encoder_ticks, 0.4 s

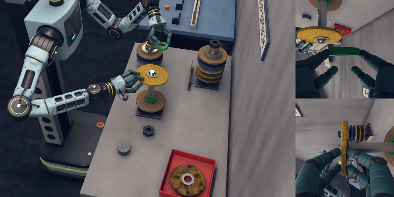R joints -22 66 -2 132 -35 3 -89, 471 -170 240, 74 67 -6, -5 -4 -100, 10, tips 19 -14 131, 19 12 129, -19 12 129, -19 -15 132. L joints 37 3 -12 109 49 -90 -112, 546 11 320, 43 -76 -49, 87 50 0, 51, tips 18 33 132, 19 -34 131, -19 -22 130, -19 22 130. Torso joints 694. Base. Camera 702 -1256 1291, -12 68 -73, 98 19 2
1795,2804,2021,3548,1652,2086,1035,10,19,-14,131,19,12,129,-19,12,129,-19,-15,132,2465,2078,1914,3289,2609,1028,771,51,18,33,132,19,-34,131,-19,-22,130,-19,22,130,694,0,0,2048

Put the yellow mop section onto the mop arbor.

1801,2699,1981,3487,1606,2151,977,12,19,-15,131,19,13,129,-19,13,129,-19,-15,131,2465,2078,1914,3288,2609,1028,770,35,18,14,127,18,-5,123,-19,-7,124,-19,7,125,694,0,0,2048
